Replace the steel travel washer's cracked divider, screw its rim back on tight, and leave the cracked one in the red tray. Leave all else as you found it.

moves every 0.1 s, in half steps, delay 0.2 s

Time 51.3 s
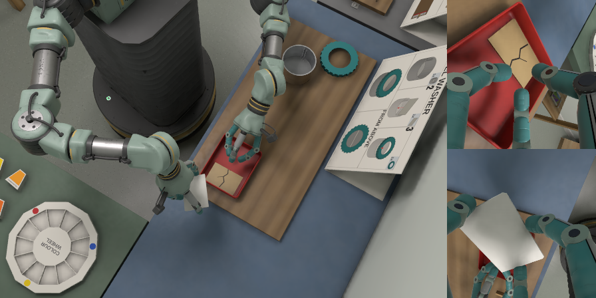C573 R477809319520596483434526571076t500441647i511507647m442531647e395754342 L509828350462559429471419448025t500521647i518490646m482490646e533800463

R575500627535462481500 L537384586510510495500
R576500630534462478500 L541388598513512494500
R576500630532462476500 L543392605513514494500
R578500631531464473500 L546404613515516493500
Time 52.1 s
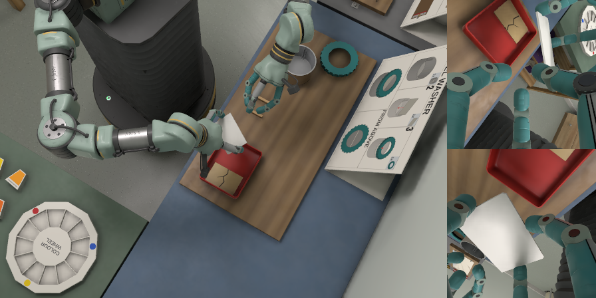C573 R503810362540586530415523548076t500441647i511507647m442531647e408765342 L523797383457570443459429443025t500521647i518490646m482490646e549776483

R576502625528470465500 L547482611515518495500
R570502617525472467500 L536490588512514496500
R560502603522478470500 L525494565509510499500
R547500581518482475500
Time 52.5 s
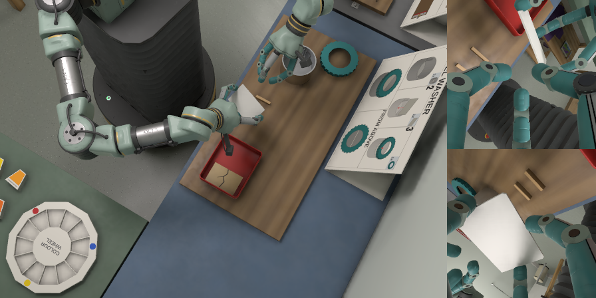C573 R515810381548573549413532537076t500441647i511507647m442531647e416775344 L530794400455575452452434442025t500521647i518490646m482490646e552770494

R534498559513488481500 L506498519503504499500
hold
R506498517
L497498501
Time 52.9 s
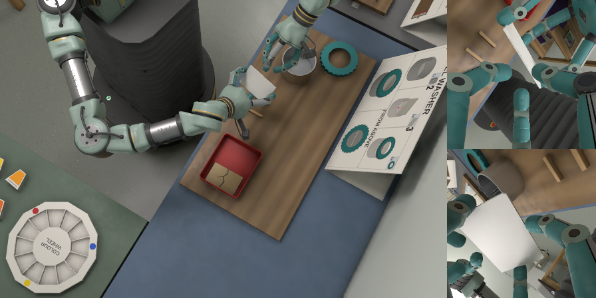C573 R521810391551564557414538534076t500441647i511507647m442531647e421782346 L531794403454576454450435442025t500521647i518490646m482490646e553769497

hold
hold
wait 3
R498498499 L496498499
hold
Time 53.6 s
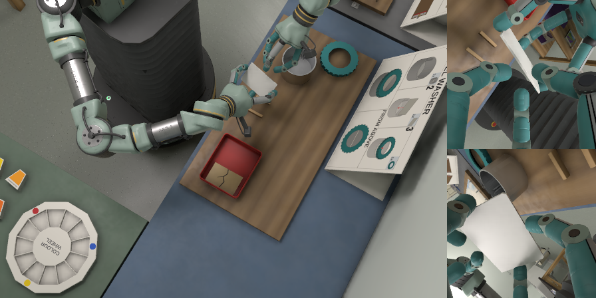C573 R521810391551564558414538534076t500441647i511507647m442531647e421782347 L531794403454576454450435442025t500521647i518490646m482490646e553769497

hold
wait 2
L492510497
L486522491
L480532484
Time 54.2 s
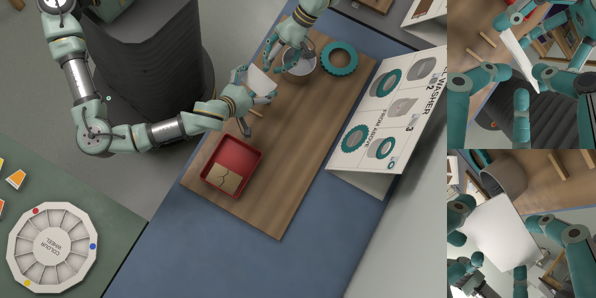C573 R521810391551564558414538534076t500441647i511507647m442531647e421782347 L531795402454576454450435442025t500521647i518490646m482490646e553769497

L479534482500498500500
L478532484
L481526487
L486516493
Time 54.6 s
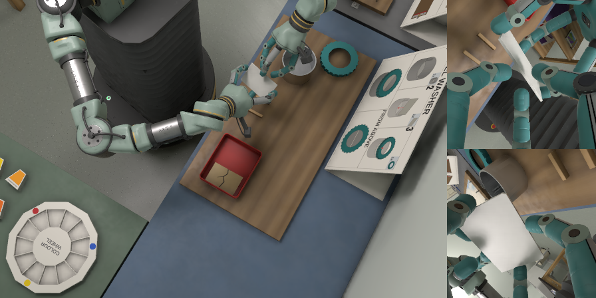C573 R521810391551564558414538534076t500441647i511507647m442531647e421782347 L528800400454576454451435442025t500521647i518490646m482490646e552772495

hold
hold
hold
hold
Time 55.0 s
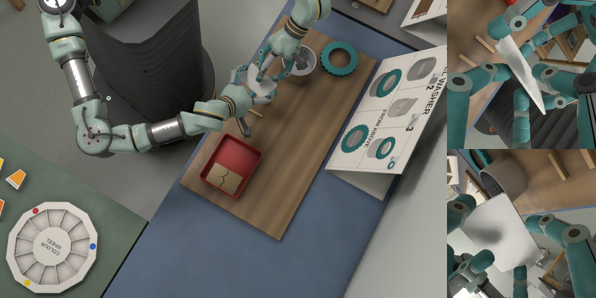C573 R521810391551564558414538534076t500441647i511507647m442531647e421782347 L527802398454576454451435442025t500521647i518490646m482490646e552774494

L498496499t500495500i496502500m504502500
L498494499500502500500
Lt500495500m504502500
Lt500495500i496502500m504503500
Lt500495500i496502500m504503500
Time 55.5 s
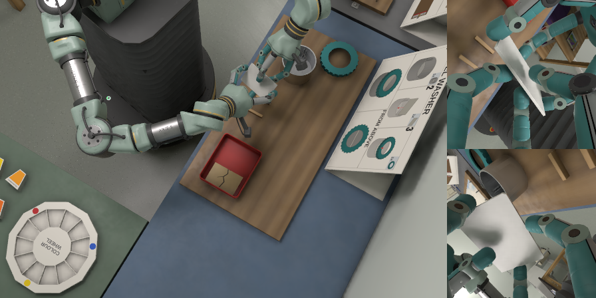C573 R521810391551564558414538534076t500441647i511507647m442531647e421782347 L527802398454576454450435442017t500516647i514492646m486492647e552774494

Lt500495500i496502500m504503500
Lt500495500i496502500m505503500
Lt500495500i496503500m503501500
Lt500500499i496503500m500500499
